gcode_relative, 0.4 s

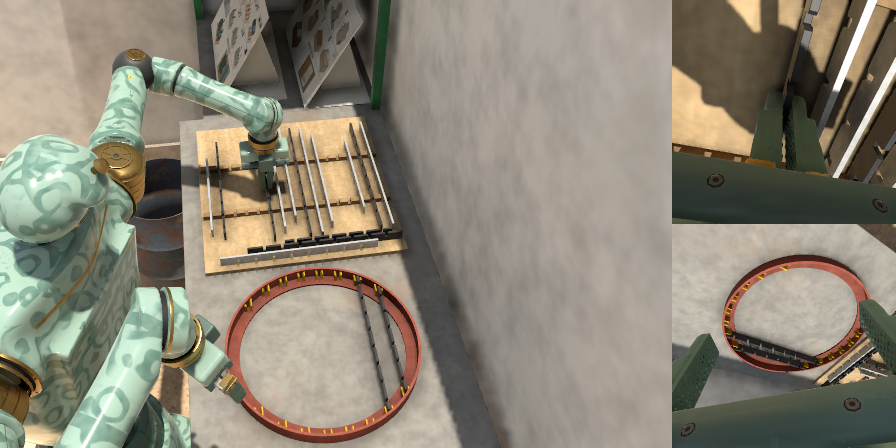R 369 -129 311, 10 26 -96, -89 45 3, 110. L 276 545 35, 0 0 -100, 94 35 0, 5. Base. Camera 612 -595 1176, -9 67 -74, 98 17 3

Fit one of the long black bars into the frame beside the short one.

T2 G91 G1 X1.2 Y-2.7 Z39.2 A0.0 B0.0 C0.0 S0.0
